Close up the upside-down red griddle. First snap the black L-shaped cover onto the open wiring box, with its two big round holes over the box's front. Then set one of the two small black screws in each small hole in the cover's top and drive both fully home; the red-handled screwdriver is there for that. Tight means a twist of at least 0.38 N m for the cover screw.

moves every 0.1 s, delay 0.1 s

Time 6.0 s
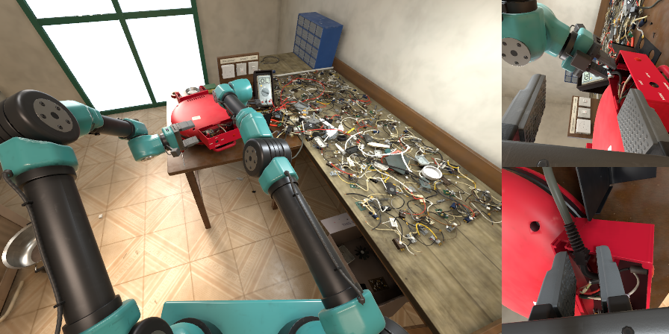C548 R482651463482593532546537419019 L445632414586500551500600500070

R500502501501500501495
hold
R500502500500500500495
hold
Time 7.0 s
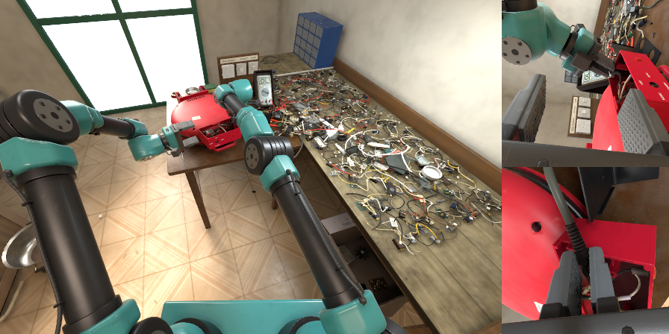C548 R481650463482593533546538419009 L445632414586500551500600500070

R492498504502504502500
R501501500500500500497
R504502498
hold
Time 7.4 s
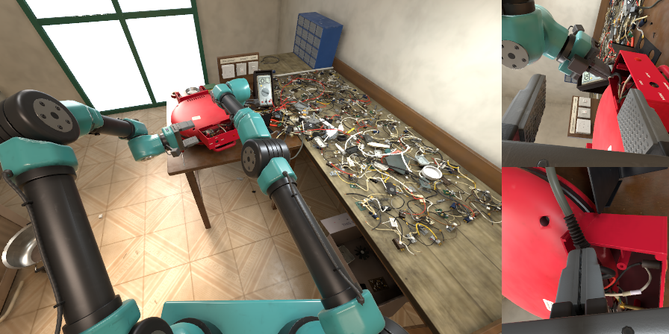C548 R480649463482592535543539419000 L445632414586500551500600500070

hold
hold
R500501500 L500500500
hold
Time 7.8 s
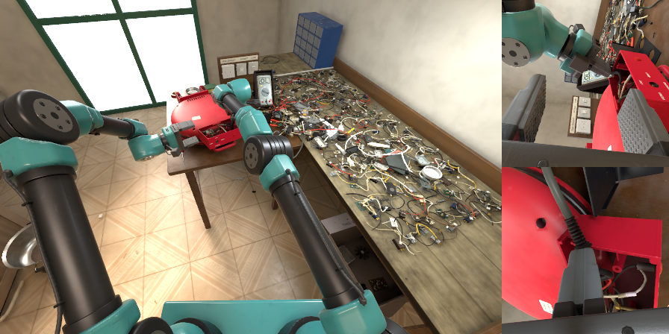C548 R480649463482592535544539419000 L445632414586500551500600500070

R500500500
R500498500
R503496502501498501526
R507495505503495502500
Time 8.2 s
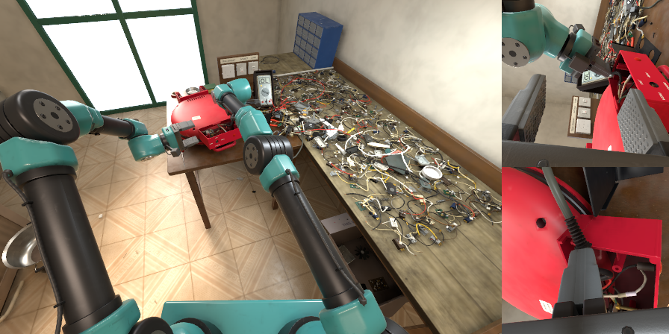C548 R480649463482592535544539419000 L445632414586500551500600500070

R511495507506493502500
R514497509508490503500
R518498511510488504500
R519500512510488504500
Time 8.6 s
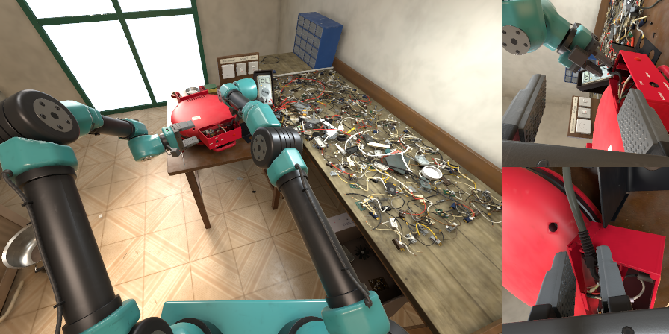C548 R485648466475588540550547427026 L445632414586500551500600500070

R516500511509489504500
R513503510508491503500
R508504509506493502500
R502508508503496502500
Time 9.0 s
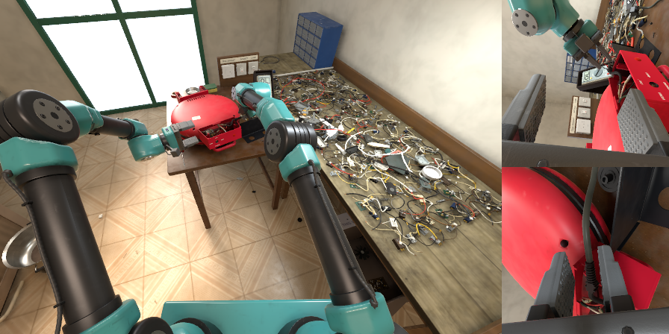C548 R492648471463581546558559444026 L445632414586500551500600500070

R497511507
R494510507
R495509505
R497507503
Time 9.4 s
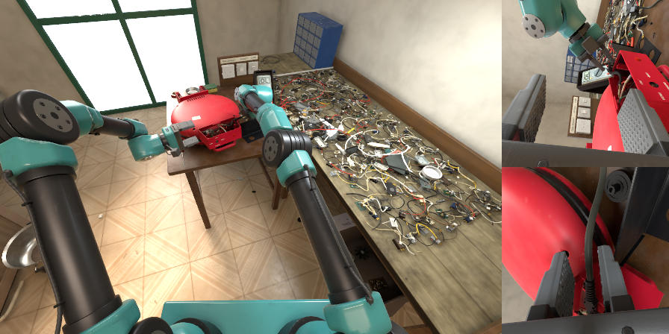C548 R491652474460579547559561448026 L445632414586500551500600500070

R499503502
hold
hold
R500500500500500500495
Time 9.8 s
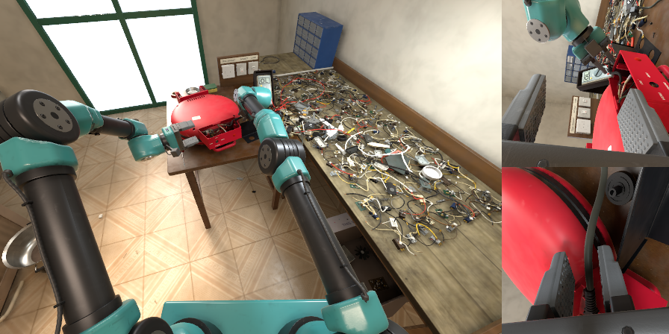C548 R490654475460579547559561448026 L445632414586500551500600500070

hold
R500500500500500500495
hold
R499500500500500500495
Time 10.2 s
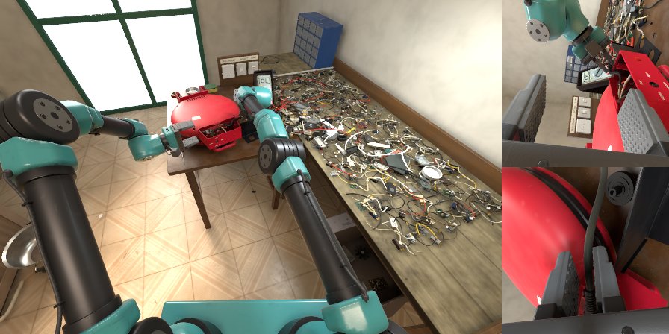C548 R490654475460579547559561448018 L445632414586500551500600500070

hold
R500500500500500500496
hold
R500500500500500500497
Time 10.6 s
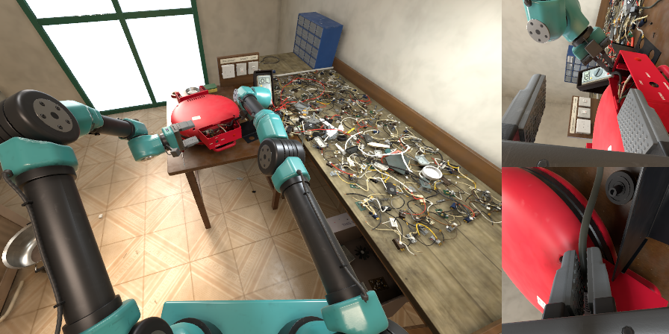C548 R490654475460579547559561448007 L445632414586500551500600500070

hold
hold
hold
R499499500
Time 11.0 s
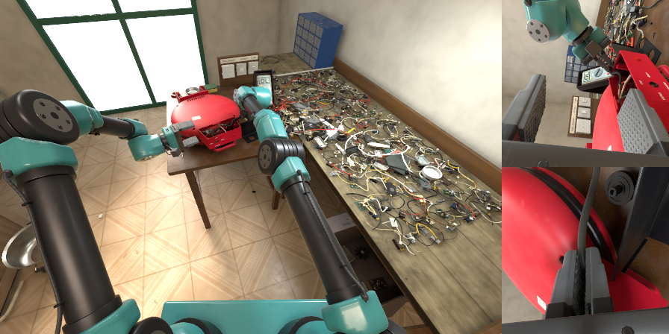C548 R490654475460579547559561448006 L445632414586500551500600500070

R498497500501501500500
R496497500500504501500
R493496499498506503500
R491498499497507503500
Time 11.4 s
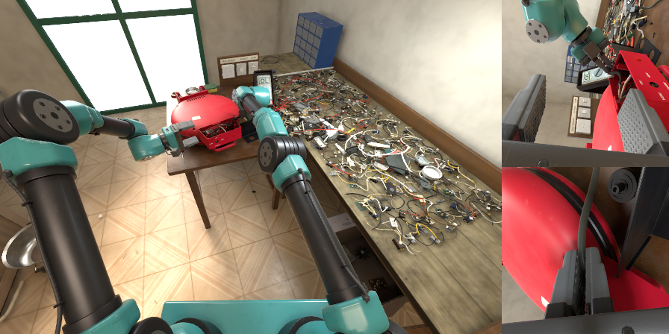C548 R489653475461578549556562445006 L445632414586500551500600500070

R491499499498507503500
R491502499498506503500
R494503499498505502500
R496505499499503501500
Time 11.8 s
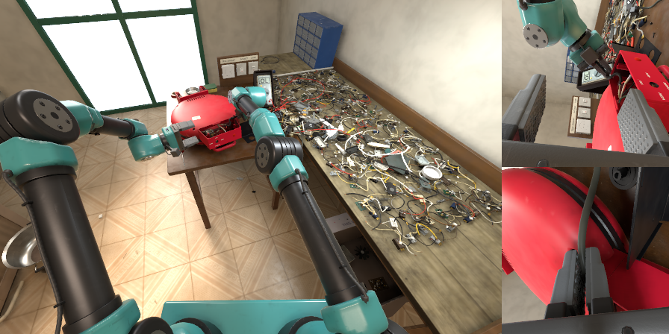C548 R486653475462578549548562438006 L445632414586500551500600500070

R498506500499501501500
R498506500
R499507499500500501500
R499507499500500501500
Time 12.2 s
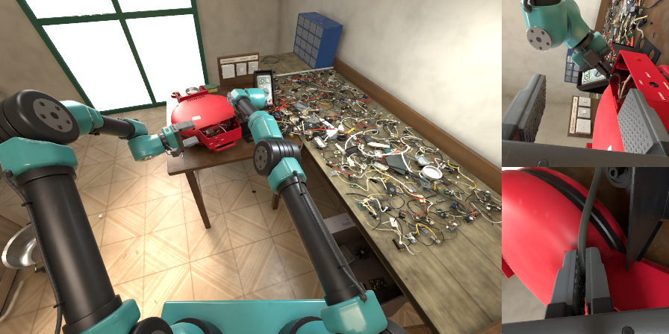C548 R485654475462578550546562437006 L445632414586500551500600500070

R499507499
hold
hold
hold
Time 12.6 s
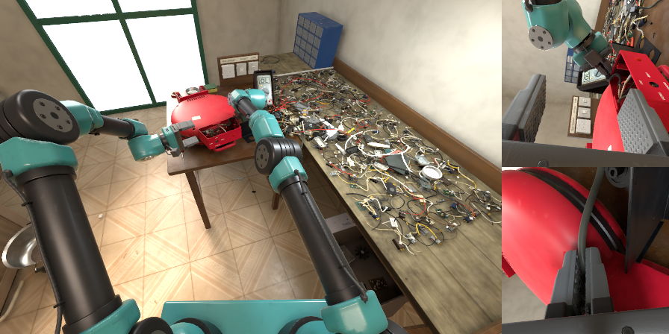C548 R485655475461578550545563437006 L445632414586500551500600500070

R499505499499501499500
R499504498498503499500
R498503498497505499500
R497502498497506499500
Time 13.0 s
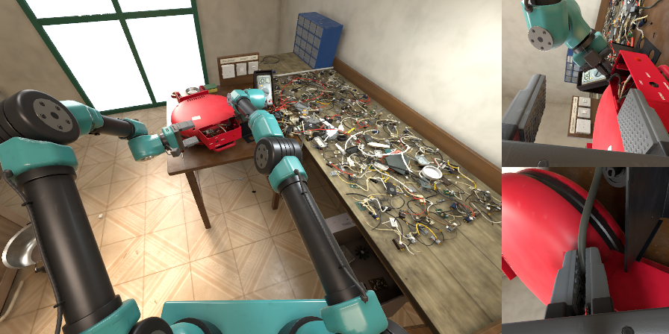C548 R485655475463579550543562434006 L445632414586500551500600500070

R497503498497505499500
R499502498498503500500 L500500500
R499504499499502500500
R499504499499501501500
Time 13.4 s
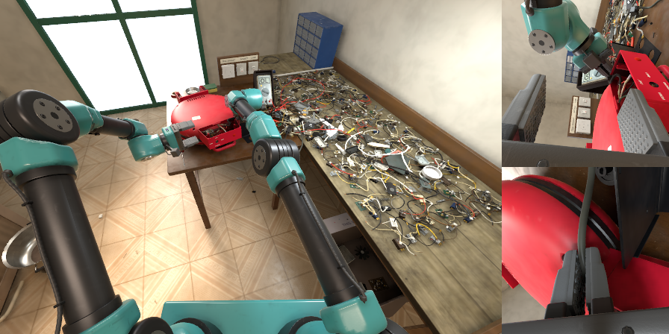C548 R485655474467580549539559429006 L445632414586500551500600500070

R499504499
R499503500
hold
hold
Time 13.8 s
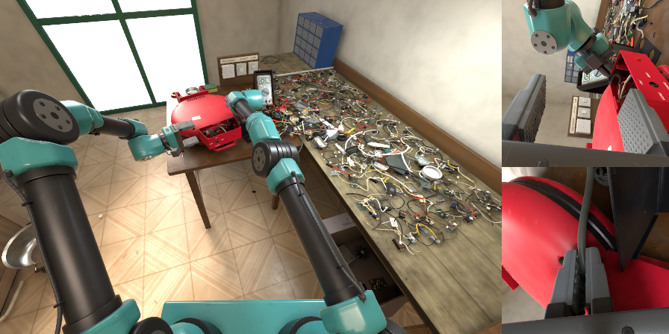C548 R484657474466581549538559429006 L445632414586500551500600500070

hold
hold
R499500499500500500512
hold
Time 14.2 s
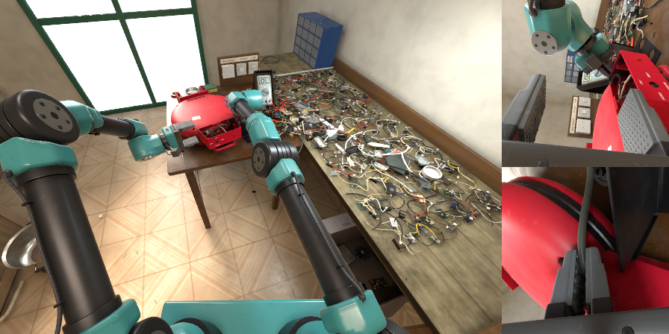C548 R484657474466580549538559429008 L445632414586500551500600500070

R499500500
hold
R500499499
R501497498
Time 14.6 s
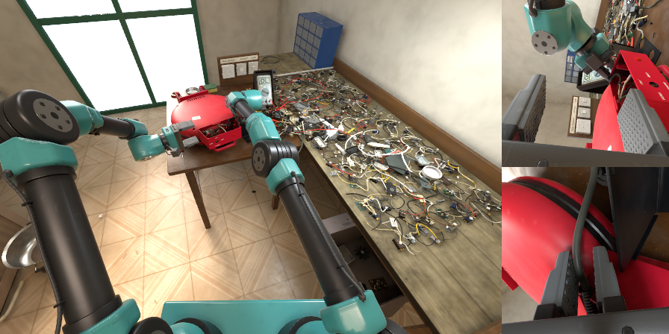C548 R484657474466580549538559429019 L445632414586500551500600500070

R503493496
R507489494
R513486494500500499500
R521488496501501497500
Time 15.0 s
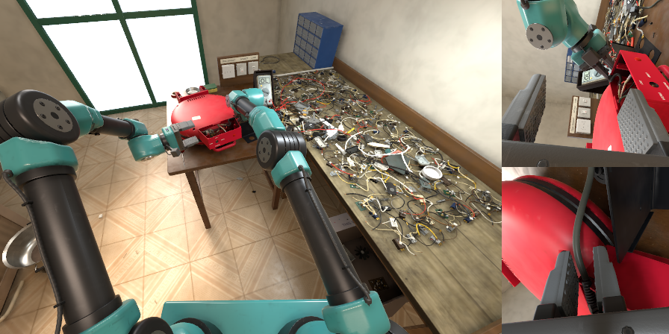C548 R487653472467580549538559429018 L445632414586500551500600500070

R529493499502502494540
R537499503502503492540
R539506507502503492540
R536510508502503492535
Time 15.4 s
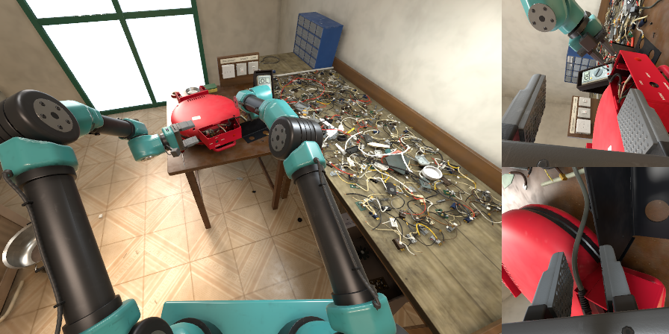C548 R500652473476582552541557429034 L445632414586500551500600500070

R526511507502502494500
R517510506502501496500
R508506504501501498500
hold
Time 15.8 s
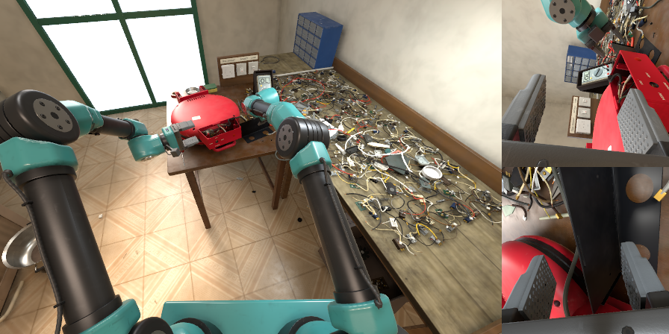C548 R510656476484582555544556429064 L445632414586500551500600500070

hold
R500500500
hold
R499501500500500500476
R497503501
R495507502
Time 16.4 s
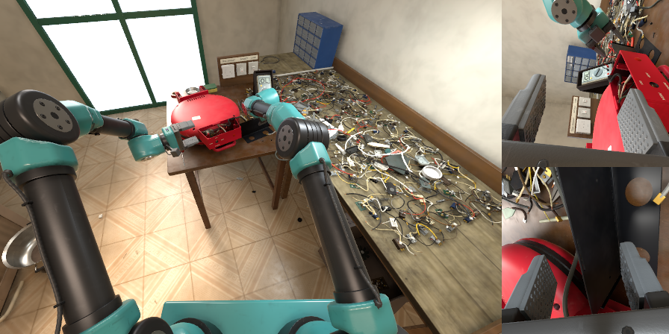C548 R511656476484582555543556429058 L445632414586500551500600500070

R492511503
R491514504
R492515506
R494515508500500499500
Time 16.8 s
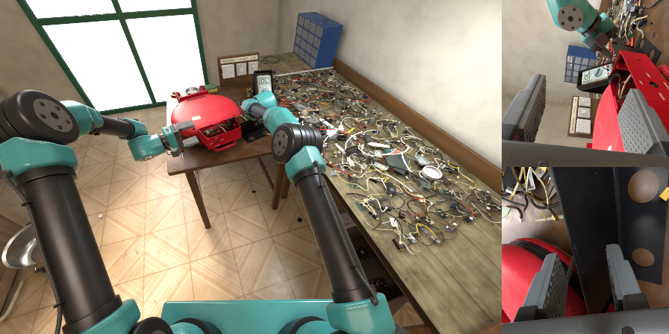C548 R508660477484582555543556429040 L445632414586500551500600500070

R496513508
R498509506
R499506504
R499504502
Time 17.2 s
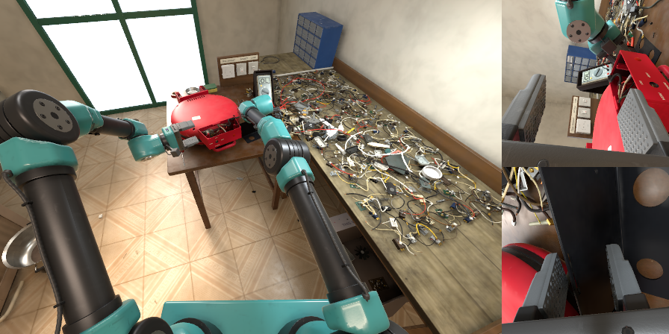C548 R506666480485582555544555429040 L445632414586500551500600500070

hold
hold
hold
R500500500500500500484
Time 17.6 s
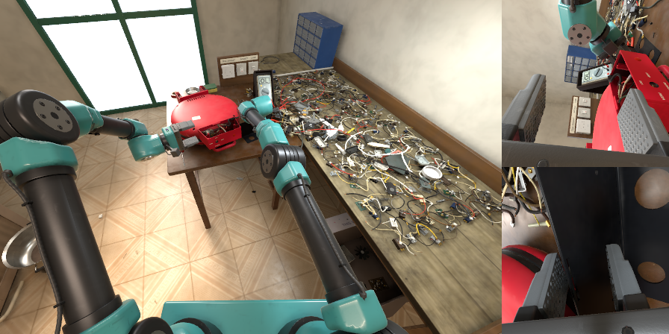C548 R505667481485582555544555429040 L445632414586500551500600500070

hold
hold
hold
R501499500501500500476
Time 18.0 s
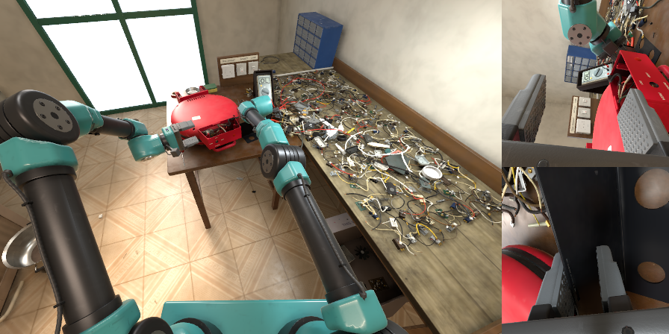C548 R505667481485582555544555429024 L445632414586500551500600500070

R502497498
R502499496
R503504494
R504503492501500501500
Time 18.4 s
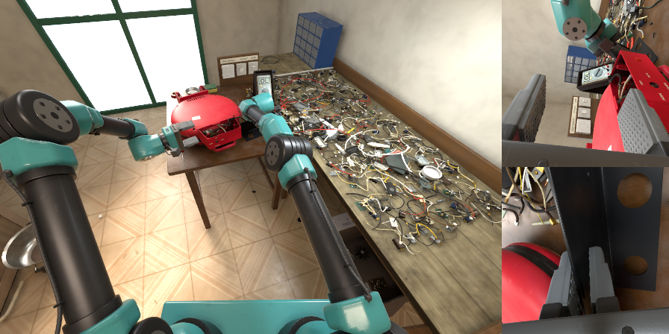C548 R507663479486583554544554429011 L445632414586500551500600500070

R505502491
R506503490
R508502488
R507501489
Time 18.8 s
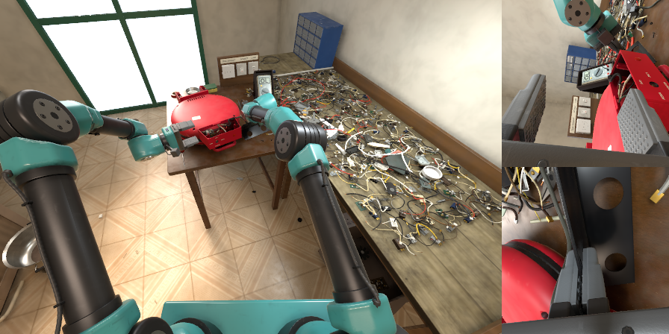C548 R509662475485582555544556429002 L445632414586500551500600500070

R505500491
R503500494
hold
hold
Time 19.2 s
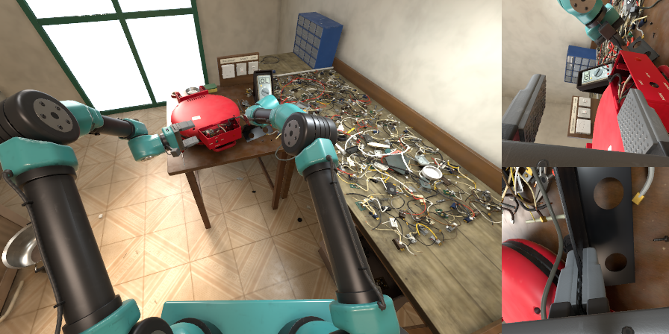C548 R511662471485582555544556429002 L445632414586500551500600500070

hold
R500498500
R499496501
R499489501
R500483500499500500500
R503472496496500499500
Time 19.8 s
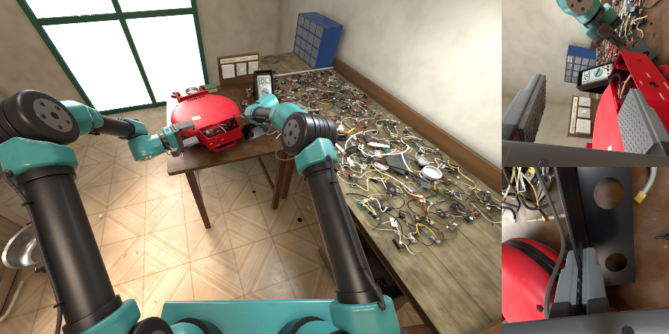C548 R511659472485582555544556429002 L445633414586500551500600500070

R505463492492500498500
R509453488488501497500
R510452483484503496500
R508453480483507498500
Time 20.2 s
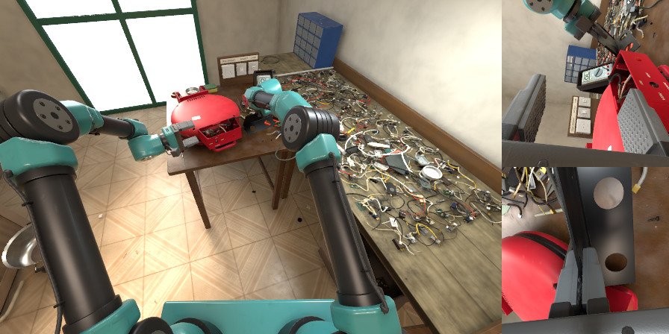C548 R513644468487588546545546424002 L445633414586500551500600500070

R503461480484512501500
R497472482486520505500
R491482483489528508500
R487490484491534509500
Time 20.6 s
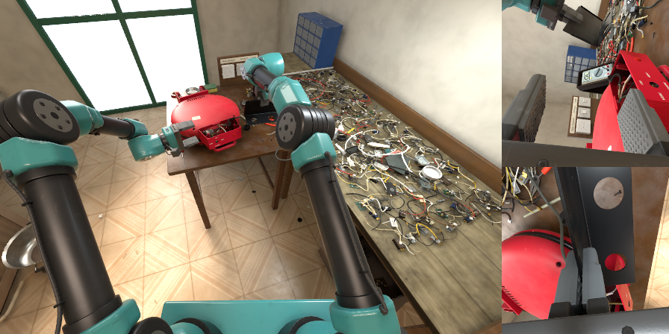C548 R515627460492596526528528408002 L445632414586500551500600500070

R484493484491537509500
R483496484491538509500
R484495485492539509500
R484495485492539508500
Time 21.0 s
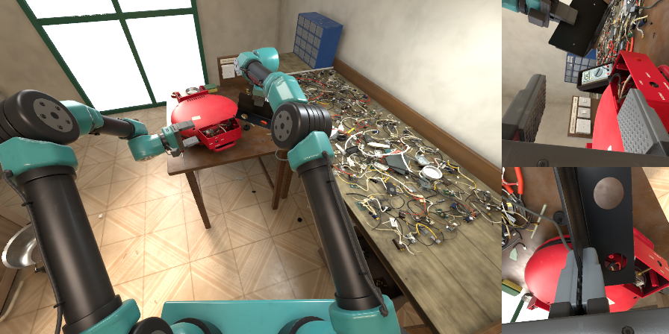C548 R508623453490598518473515405002 L445632414586500551500600500070

R484495484491539507500
R484495484491539507500
R484495485491538506500
R484495485490538505500
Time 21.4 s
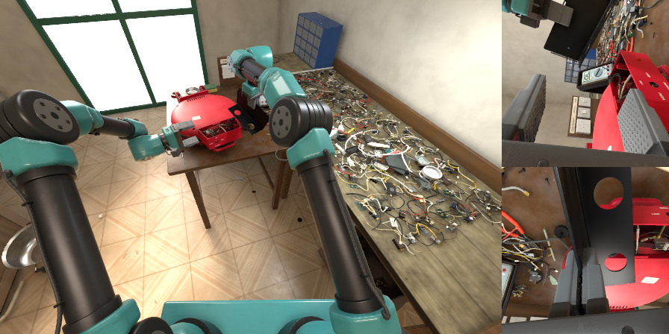C548 R501621446488599511423498436002 L445632414586500551500600500070

R484495484490539504500
R484495485490540503500
R483494485490540503500
R483495485490539502500
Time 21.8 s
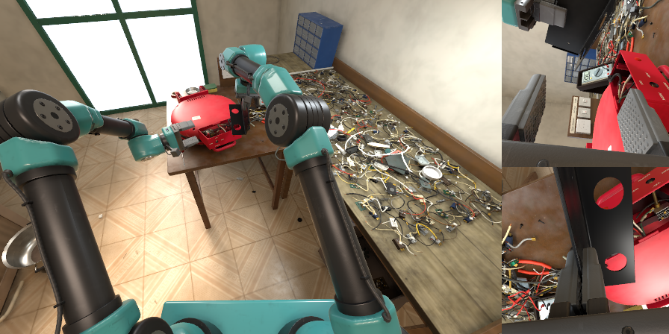C548 R494619439487599504401487491002 L445632414586500551500600500070

R485494484490539501500
R484495484489539500500
R484495484489538499500
R485496486490535499500
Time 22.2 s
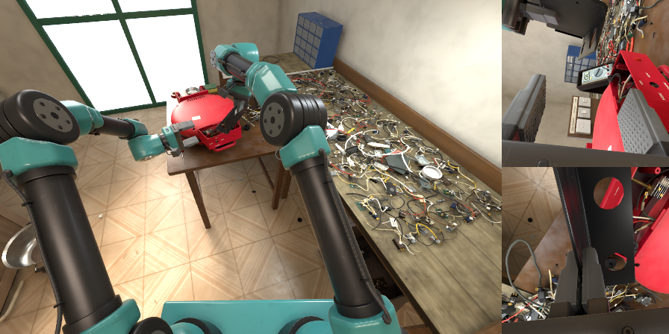C548 R487617432485599497414489550002 L445632414586500551500600500070

R488496488492530499500
R491497492495521499500
R495498495497513499500
R498499498498506500500
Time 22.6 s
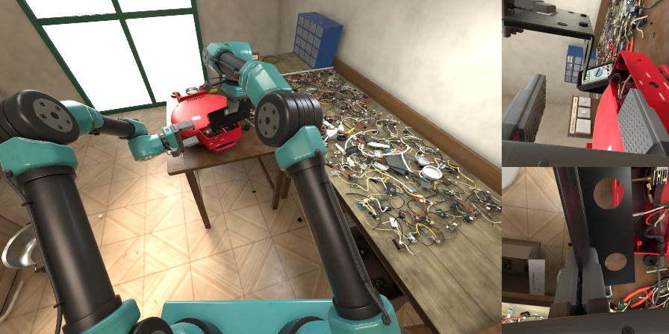C548 R482615427484598491443498582002 L445632414586500551500600500070

hold
hold
hold
L502500501500500500460
L505500503500500500460
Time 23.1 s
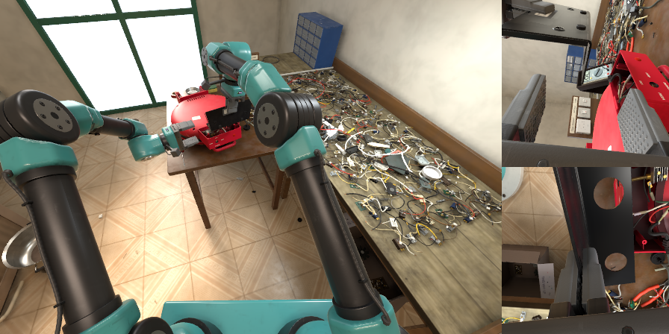C548 R481615427484598490448500585002 L445632414586500551500600500070

L510500506500500501460
L514501509500500501465
L517501510
L518501510501500501500
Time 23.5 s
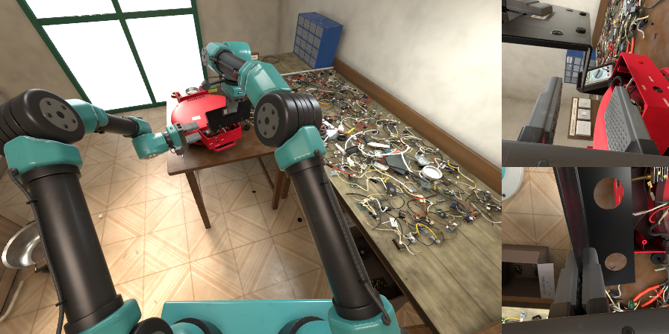C548 R481615427484598490448500585002 L449632417586501551499600500039

L517500510
L515500510
L514500508
L511500506
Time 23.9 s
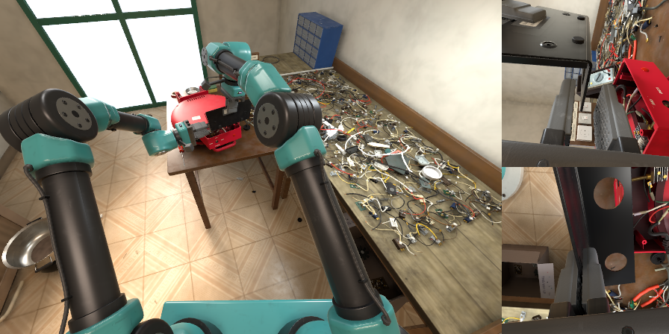C548 R481615427484598490448500585002 L457633421586501551498600501022

L507500504
L504500503
L502500501
hold
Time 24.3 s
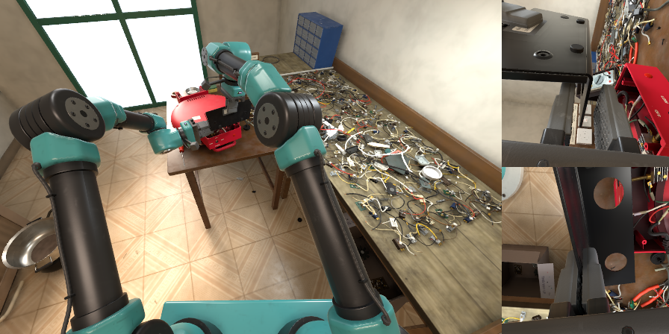C548 R481615427484598490448500585002 L460633424586501551498600501022

L500500500500500500478
hold
hold
hold
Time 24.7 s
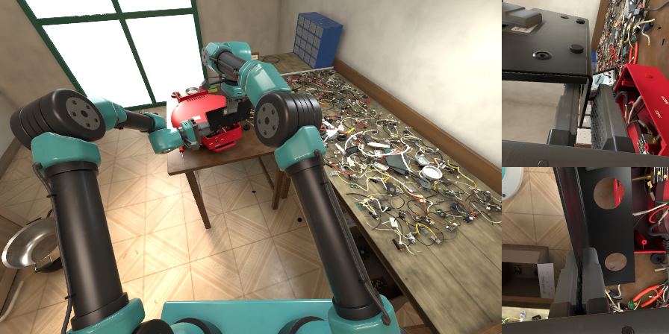C548 R481615427484598490448500585002 L460633424586501551498600501011

hold
hold
hold
hold
R500500500499501500520
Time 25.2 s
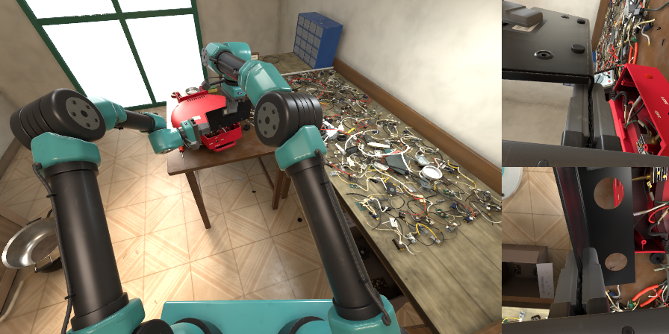C548 R481615427484598491448499585002 L460633424586501551499600500002

hold
hold
hold
hold
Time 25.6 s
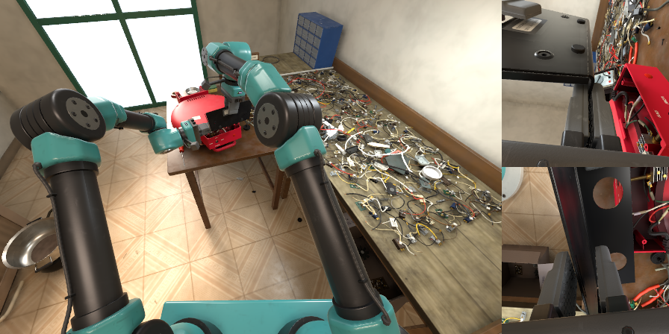C548 R481615427484598490448500586022 L460633424586501551498600501002

hold
R500498500
R501493500
R503486501501500499500
R506478503
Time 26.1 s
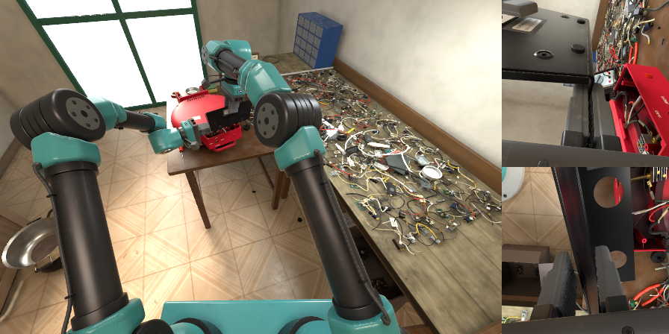C548 R481613427484598490448500586022 L460633424586501551498600501002

R510479504502500497500 L500500500498500498500
R514486505503500494500 L500502500495500497500
R514498505503500494500 L499506500490500494500
R514513505503500494500 L499509500482500489500
